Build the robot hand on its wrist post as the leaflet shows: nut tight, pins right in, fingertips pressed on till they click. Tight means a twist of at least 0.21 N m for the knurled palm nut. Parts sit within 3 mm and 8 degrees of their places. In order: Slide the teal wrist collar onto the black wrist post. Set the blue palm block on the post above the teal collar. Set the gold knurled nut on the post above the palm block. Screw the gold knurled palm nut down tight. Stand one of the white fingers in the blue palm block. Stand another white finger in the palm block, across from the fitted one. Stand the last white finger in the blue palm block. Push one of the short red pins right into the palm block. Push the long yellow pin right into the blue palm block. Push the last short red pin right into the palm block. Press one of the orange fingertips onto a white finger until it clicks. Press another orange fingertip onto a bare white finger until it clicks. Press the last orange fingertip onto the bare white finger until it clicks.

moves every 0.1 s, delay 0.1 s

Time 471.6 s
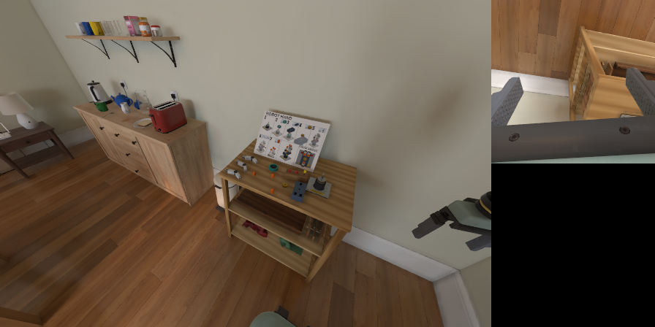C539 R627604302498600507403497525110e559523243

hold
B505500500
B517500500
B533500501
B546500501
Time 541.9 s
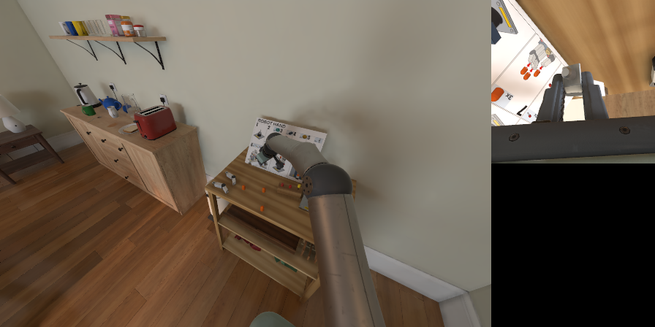C539 R526639427490588546420520444017e545566314

R552468472488501481500
R553470473488501481500
R554472472488501480500
R555473470488500479500
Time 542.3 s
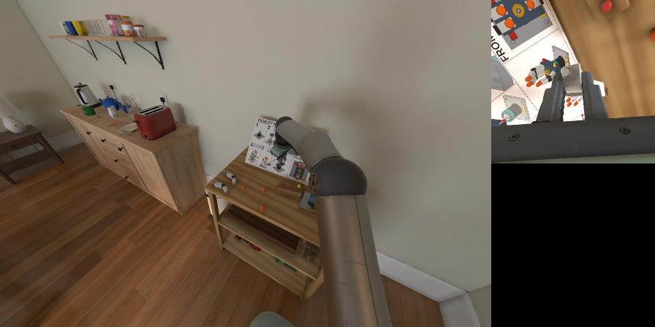C539 R550624414517594530427532440017e545558308

R554474470488500479500
R553477470487500479500
R553483469486500478500
R553490469485500477500
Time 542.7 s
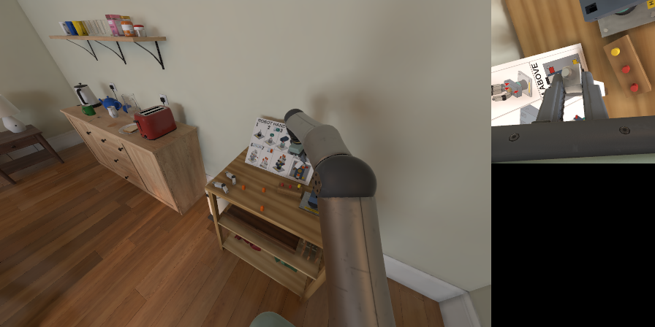C539 R577613399550586510441543432017e544552303

R548502471484501477500
R541514476485501479500
R527519484489500485500e497508508
R513518492494500492500
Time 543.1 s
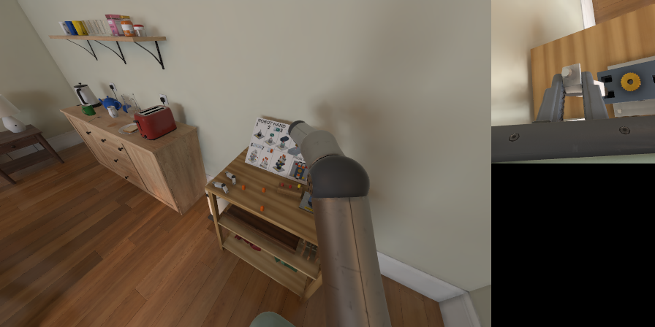C539 R594617388573568494453543423017e542554305

R504511497
hold
hold
hold
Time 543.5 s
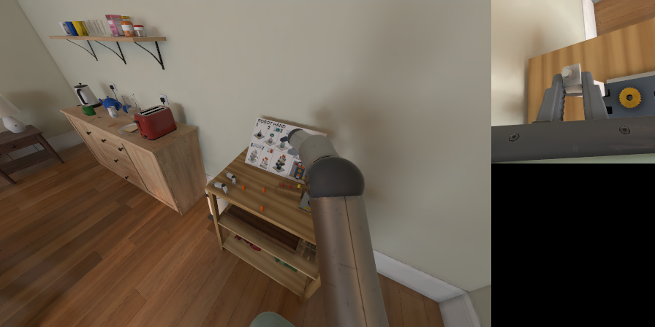C539 R595620387575566492454543422017e542555306

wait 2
R500502500
R500504500
R500505500
R500505500
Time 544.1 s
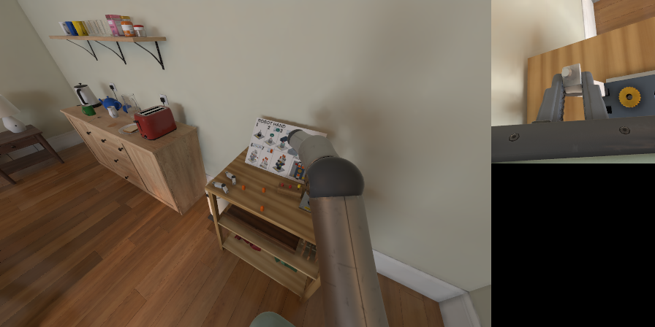C539 R595621387574566492454543422017e542556306

R500506500
R500506500
R500505500
R500505500
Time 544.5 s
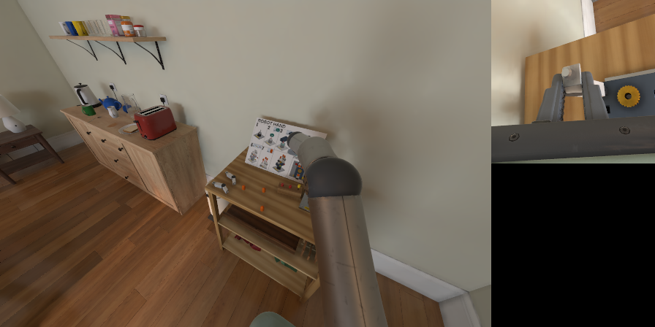C539 R595624387575566492454543422017e541556307

R500505500
R500505500
R500505500
R500506500
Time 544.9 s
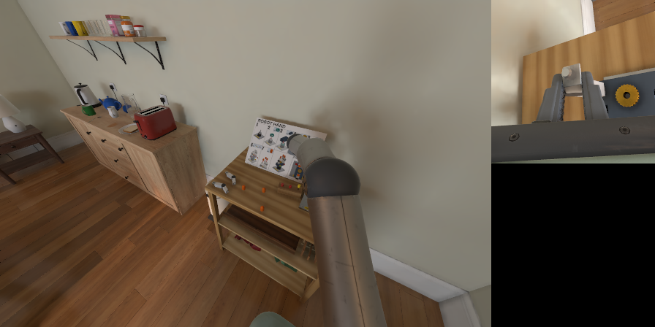C539 R595626387574566492454543422017e541557307

R500506500
R500505500
R500504500
hold
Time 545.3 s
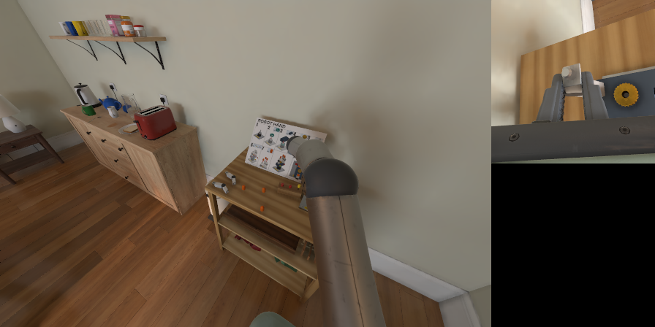C539 R595628388575566492454543422017e541558308

hold
R500502500500500500515
R500501500
hold
hold
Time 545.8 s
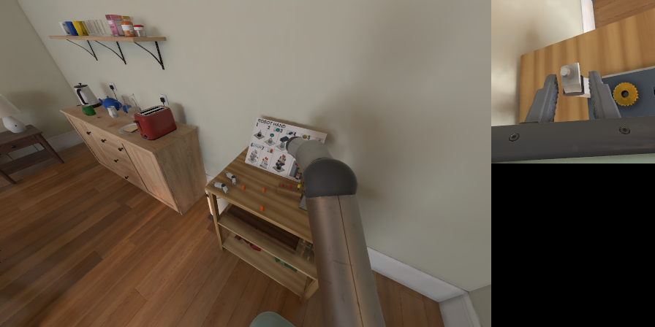C539 R595628387575566492454543422032e541558308

hold
hold
R493494500
R484488501500500501500
R474486503501499504500
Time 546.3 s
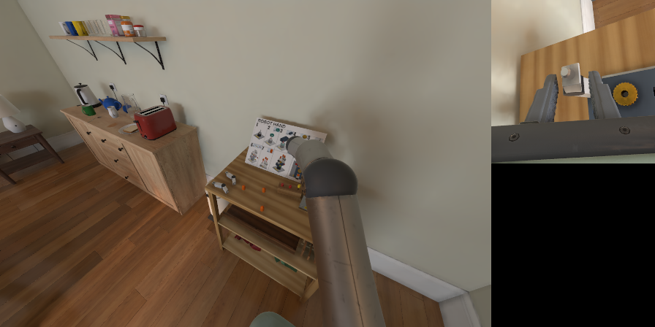C539 R593627388575566492454543422032e540557307

R465489505501498509500
R450494506501497516500
R437500509502495522500
R433504510503494525500
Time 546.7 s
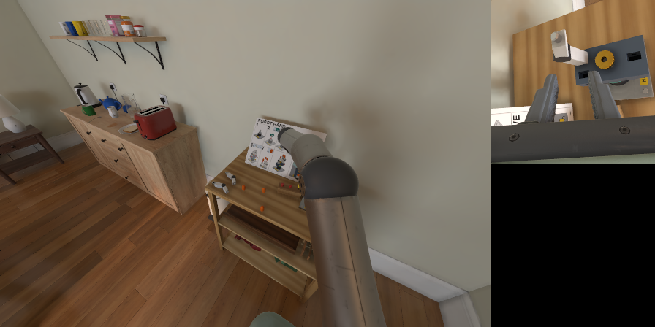C539 R574623390561579497450536421032e538554304

R432509512503494526500
R433514513502493525500e506504504
R433517514503493524506e506507506
R434520514503493524500e504509508
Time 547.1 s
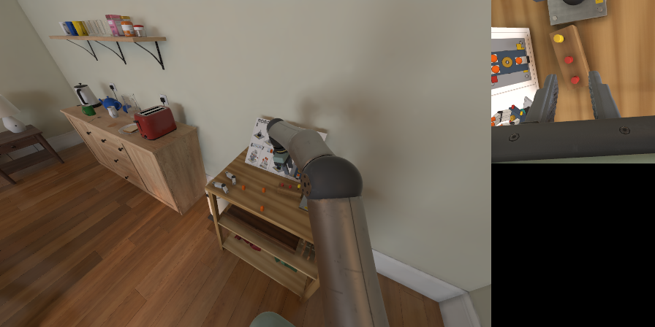C539 R548626395532595504447521418032e539554304

R434521513504493523500e503509509
R437521512505493522500
R439520511505494521500
R440520512505494520500
